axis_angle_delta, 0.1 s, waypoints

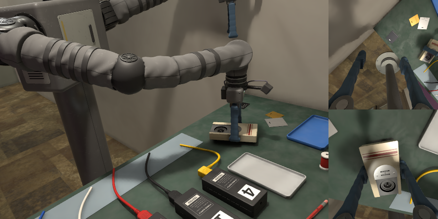R 613 34 34, -1 0 -100, 3 -100 0, 79. L 556 351 301, 2 1 -100, 22 -98 0, 89. Camera 731 -763 495, -38 83 -41, 92 37 -13

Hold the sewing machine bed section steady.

right position: -0.9 -1.0 0.1; rotation: -0.01 0.03 -1.00 17.8; gripper: 6.0
left position: 3.7 -4.7 -3.9; rotation: -0.29 0.76 -0.58 1.6; gripper: 7.1
